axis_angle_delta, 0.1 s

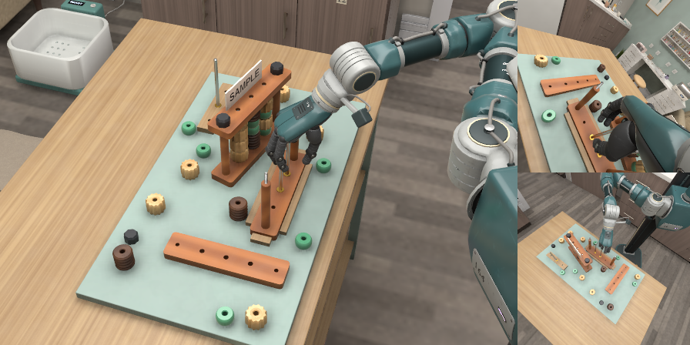R 303 -389 145, 1 -1 -100, 100 4 1, 30, tips 15 24 124, 24 69 126, 6 69 125, -10 40 66, -21 39 59. Base. Camera 553 494 1064, -14 -68 -72, -98 20 0

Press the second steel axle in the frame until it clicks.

position: -0.1 0.0 -1.0; rotation: 0.54 0.83 -0.12 0.6; gripper: 3.0; thumb: 0.0 -0.1 0.0; index: 0.0 0.0 0.0; middle: 0.0 0.0 0.0; ring: 0.0 0.0 0.0; little: 0.1 0.0 -0.1
base: 0.0 0.0 0.0
